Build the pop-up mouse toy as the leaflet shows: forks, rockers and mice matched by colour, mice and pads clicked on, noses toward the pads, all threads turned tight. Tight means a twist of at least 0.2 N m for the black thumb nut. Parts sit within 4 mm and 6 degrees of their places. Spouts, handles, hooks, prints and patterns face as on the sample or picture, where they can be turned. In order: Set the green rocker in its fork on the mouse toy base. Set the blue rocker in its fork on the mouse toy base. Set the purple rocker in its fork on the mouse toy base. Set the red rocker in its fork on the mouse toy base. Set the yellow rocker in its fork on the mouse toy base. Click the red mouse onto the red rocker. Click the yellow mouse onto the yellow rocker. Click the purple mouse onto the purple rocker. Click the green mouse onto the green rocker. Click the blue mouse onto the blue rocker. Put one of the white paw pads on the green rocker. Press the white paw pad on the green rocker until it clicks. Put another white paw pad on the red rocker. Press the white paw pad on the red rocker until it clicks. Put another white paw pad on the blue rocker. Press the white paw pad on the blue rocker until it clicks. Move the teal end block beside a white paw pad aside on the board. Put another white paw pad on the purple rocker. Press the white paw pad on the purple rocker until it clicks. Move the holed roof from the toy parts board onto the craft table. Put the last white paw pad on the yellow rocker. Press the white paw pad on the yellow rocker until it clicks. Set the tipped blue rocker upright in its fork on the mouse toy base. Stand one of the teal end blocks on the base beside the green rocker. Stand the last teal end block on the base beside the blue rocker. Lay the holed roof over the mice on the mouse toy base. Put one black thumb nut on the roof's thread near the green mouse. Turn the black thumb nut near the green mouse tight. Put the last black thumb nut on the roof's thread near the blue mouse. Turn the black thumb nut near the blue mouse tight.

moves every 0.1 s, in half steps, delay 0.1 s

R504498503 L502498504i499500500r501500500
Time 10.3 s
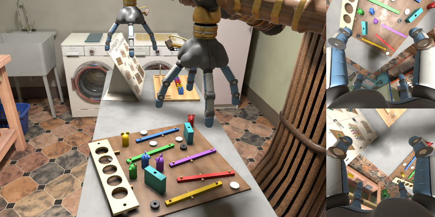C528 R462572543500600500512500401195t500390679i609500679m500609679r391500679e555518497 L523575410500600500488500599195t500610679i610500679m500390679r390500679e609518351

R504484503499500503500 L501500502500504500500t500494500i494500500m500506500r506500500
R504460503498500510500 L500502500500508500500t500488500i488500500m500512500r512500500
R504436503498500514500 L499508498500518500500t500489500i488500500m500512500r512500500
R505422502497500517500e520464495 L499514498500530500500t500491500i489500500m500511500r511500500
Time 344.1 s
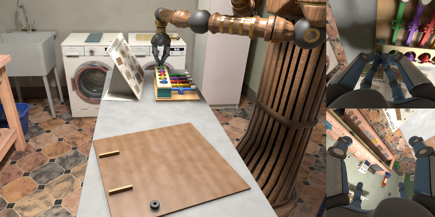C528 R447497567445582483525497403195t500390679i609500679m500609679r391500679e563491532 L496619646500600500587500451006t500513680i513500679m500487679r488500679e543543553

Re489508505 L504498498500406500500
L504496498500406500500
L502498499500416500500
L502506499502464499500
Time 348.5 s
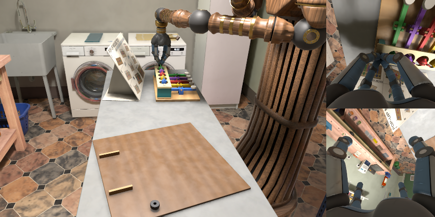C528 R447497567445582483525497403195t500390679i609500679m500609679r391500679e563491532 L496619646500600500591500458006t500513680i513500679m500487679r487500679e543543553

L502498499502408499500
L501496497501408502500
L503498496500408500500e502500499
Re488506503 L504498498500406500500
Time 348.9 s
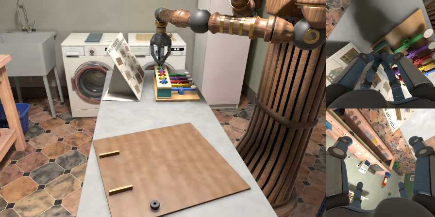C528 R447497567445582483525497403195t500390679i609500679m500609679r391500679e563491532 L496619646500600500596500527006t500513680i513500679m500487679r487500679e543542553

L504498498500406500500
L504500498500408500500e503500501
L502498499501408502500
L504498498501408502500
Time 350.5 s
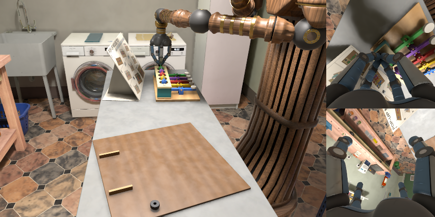C528 R447497567445582483525497403195t500390679i609500679m500609679r391500679e563491532 L496620646500600500600500500006t500513680i512500679m499488679r488501679e543542553

L506514499500596500500e500514504
L504514500499596498500e503512505
L504512500499598498500i499501500r501498500e503510505
L506512499499598498500m502501500r501497500
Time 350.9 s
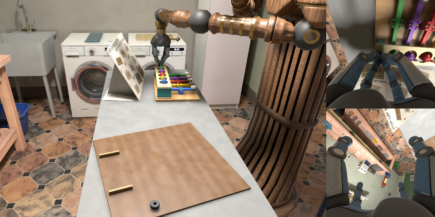C528 R447497567445582483525497403195t500390679i609500679m500609679r391500679e563491532 L496620646500600500575500434006t500513680i512500678m499488679r489502679e543543553

L504512500500598500500
L505514502500598500500m504502500r501496500
L507512501499598498500r500496500e503510507
L506512499499598498500m505501500e503506505
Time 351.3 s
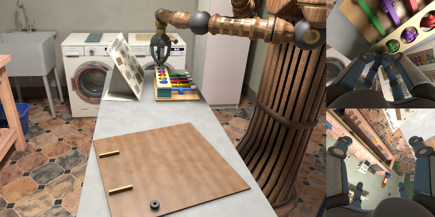C528 R447497567445582483525497403195t500390679i609500679m500609679r391500679e563491532 L496620646499600500512500401006t500514680i511499678m498488679r489502679e542544553

L506514499499594498500r500495500e504510503
L508514498499564498500i500501500m507501500r500497500e503510505
L508512498500528500500i500501500e499510503
hold
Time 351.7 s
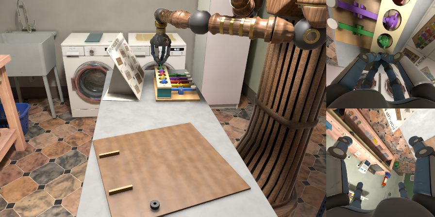C528 R447497567445582483525497403195t500390679i609500679m500609679r391500679e563491532 L496620646500600500458500409005t500514680i511500678m498489679r489502679e543543553

Lm506500501r500496501
Lm507500501r499495501
L505504497m507499501
L505496497t500500499i501500500m507497500r497494500
L508494498t500505499i507500500m505492500r493498500
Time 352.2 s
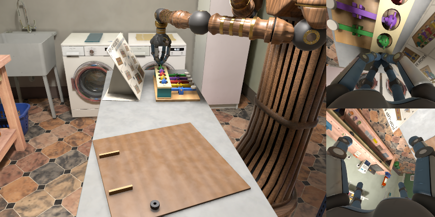C528 R447497567445582483525497403195t500390679i609500679m500609679r391500679e563492533 L496620646500600501457500410005t500514680i512500679m499489679r488501679e542544552

Lt500512500i511499500m499488500r488501500
L504496498t500513500i513499500m497487500r487502500
Li510500500
Lm498494500
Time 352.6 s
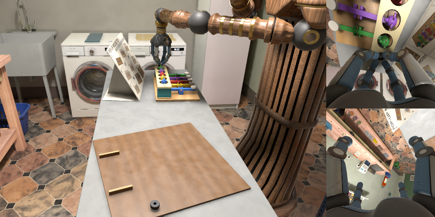C528 R447497567445582483525497403195t500390679i609500679m500609679r391500679e563492533 L496620646500600500457500410025t500523679i522500679m502479679r478499679e542543552

hold
Lr499501500
hold
L504506498
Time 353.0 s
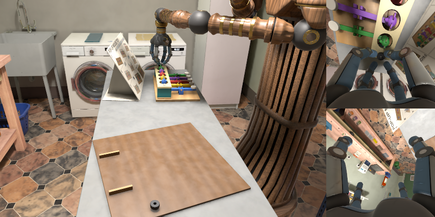C528 R447497567445582483525497403195t500390679i609500679m500609679r391500679e563492533 L496620646500600500456500410035t500527679i527500679m500473679r473500679e542543552

L504516498
L504518498
L501516497
L501510497
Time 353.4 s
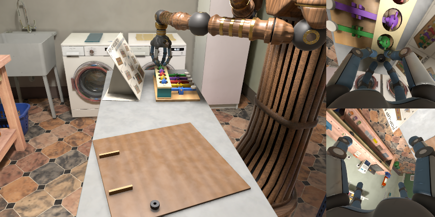C528 R447497567445582483525497403195t500390679i609500679m500609679r391500679e563492533 L496623646500600500456500410035t500527679i527500679m500473679r473500679e542545552

L504504498
hold
Lt500495500i496500500m500505500r504500500
Li495500500r505500500
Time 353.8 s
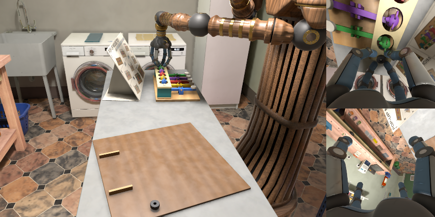C528 R447497567445582483525497403195t500390679i609500679m500609679r391500679e563492533 L496624646500600500456500410035t500527679i527500679m500473679r473500679e542546553

Lt500494500m500506500
Lt500498500m500502500r502500500
Lt500494496i492500495m500509495r509500495
Lt500487492i482500490m500519489r519500489
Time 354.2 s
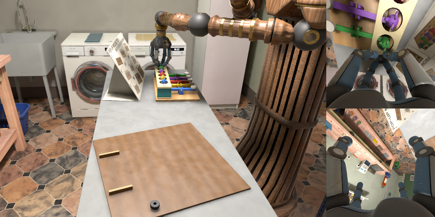C528 R447497567445582483525497403195t500390679i609500679m500609679r391500679e563492533 L496624646500600500456500410025t500522680i523500679m500477679r477500679e542546553

L504500498500504500500t500483490i478500486m500524485r524500485
L504500498500514500500t500482490i477500486m500525484r526500484
L504502498500526500500t500486493i483500491m500519489r520500489
L504502498500532500500t500487493i484501491r519499489
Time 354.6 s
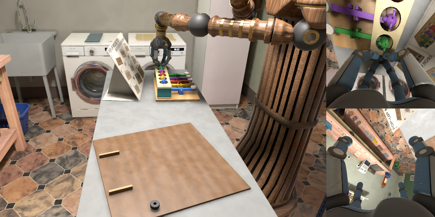C528 R447497567445582483525497403195t500390679i609500679m500609679r391500679e563492533 L496624646500600500450500414021t500520678i519499676m499480677r479501678e543546553

L502500499500536500500t500486492i482502489m502521487r522498487e504502503
L502502499500536500500t500484490i480503487m504524485r526497484
L502502499500534500500t500482490i478504487m505525485r527496484
L502500499502530499500t500483490i479505487r526495484
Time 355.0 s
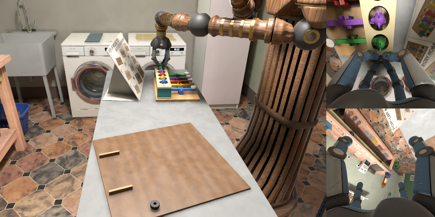C528 R447497567445582483525497403195t500390679i609500679m500609679r391500679e563491532 L496624646500600499429499429021t500520677i519497676m497480677r478503677e543546553

L502500499502526499500i479506487m506525484r526494484
L503500501500520500500
L503500501500514500500i479507487m508525484r526493484
L503500501500510500500
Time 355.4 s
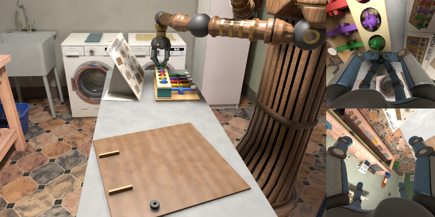C528 R447497567445582483525497403195t500390679i609500679m500609679r391500679e563491532 L496624646500600499419500441021t500520678i519497676m496480677r478503677e543547553

Lt499483490i479508487r526492484
L502500499502506499500
Le500494500
Lt499483490i479509487m508525484r526491484
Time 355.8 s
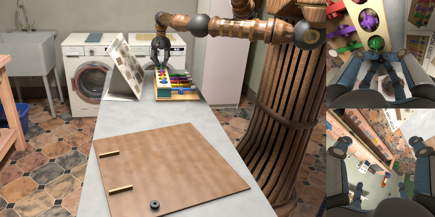C528 R447497567445582483525497403195t500390679i609500679m500609679r391500679e563491532 L496624646500600500417500444021t500520677i519498676m497480677r478502677e543547553

hold
hold
hold
L502498499500490500500t499483490i479509487m508525484r527491483
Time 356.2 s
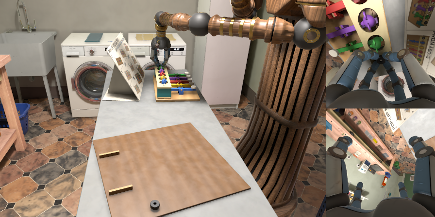C528 R447497567445582483525497403195t500390679i609500679m500609679r391500679e563491532 L496624646500600500417500444021t500520677i519499676m498480677r478502677e543546553

L504498498500480500500t499487493i484507491m504519489r521493488
L504496498500488500500t500495498i494502497m502507497r507498497
Lt500501500i500499500m498500500r499501500
Lt500501500i501499500m499499500r499501500
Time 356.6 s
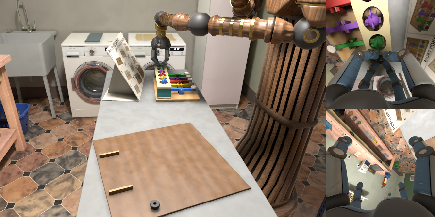C528 R447497568445582483525497403195t500390679i609500679m500609679r391500679e563491532 L496624646500600500423500436022t500521678i520500677m499479678r478500678e543546553

Lt500502499i501499499m499498499r498501499
Li502500499m500498499r498500499
Lt500501499
Li501500500r499500500
L503498496500494500500r500500501
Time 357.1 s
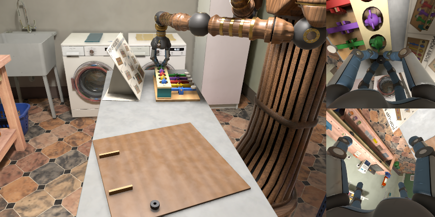C528 R447497567445582483525497403195t500390679i609500679m500609679r391500679e563491532 L496624646500600500422500437027t500524677i522499676m498477677r475502677e543546553

L503498496500472500500t500501501m500499501
L502496499501450502500t500502501i502501501m501498501r499499501
L502496499501444502500i503501501
L504498498500452500500t500499501i502501502m502501501r501498501
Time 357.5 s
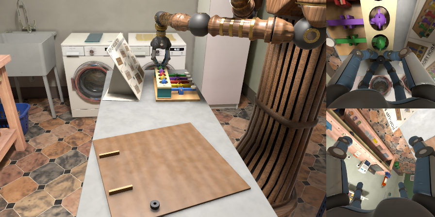C528 R447497567445582483525497403195t500390679i609500679m500609679r391500679e563491532 L496624646500600500437500422030t500525678i523499677m498476678r475502678e543546553

L504498498500472500500t500496501i499501502m501503501r504499501
hold
Lt500496500i496500500m500504500r505500499
Lt500497498i496500498m500505498r506500497
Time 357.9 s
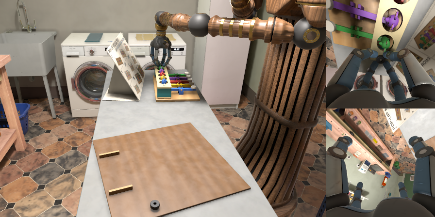C528 R447497567445582483525497403195t500390679i609500679m500609679r391500679e563491532 L496624646500600500457500410026t500523679i524500679m500477679r476500680e543546553

Lt500491494i488500493m500514492r514500492
L504500498500502500500t500486491i481500488m500521487r522500487
L504500498500512500500m500521488e503498501
L503502496500522500500i482500490
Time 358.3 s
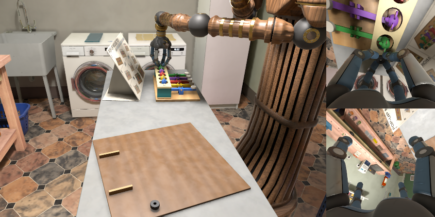C528 R447497567445582483525497403195t500390679i609500679m500609679r391500679e563491532 L496624646500600500455500411022t500521678i520500677m499479678r479501678e543546553

L503502496500530500500t500484491i479501488m501523486r524498486
L504502498500536500500t500482490i477501486m503526484r527497484
L504502498500538500500i477503486
L504502498499536498500r527494484
